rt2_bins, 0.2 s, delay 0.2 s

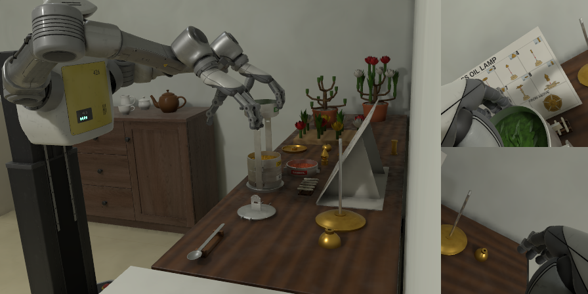R 675 -125 302, 0 0 -100, 97 -24 0, 104, tips 7 -22 127, 25 124 128, 7 124 128, -11 124 124. L 643 225 286, 2 0 -100, -98 -19 -2, 104, tips 8 16 130, 26 -108 133, 6 -111 134, -12 -108 130. Base. Camera 1075 -1164 531, -38 89 -25, 92 37 -7

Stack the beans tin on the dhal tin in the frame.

0 128 128 128 128 128 128 0 128 128 128 128 128 128 128 128 128 128 128 128 128 128 120 130 129 126 23 128 128 128 128 128 128 128 128 128 128 128 128 128 128 128
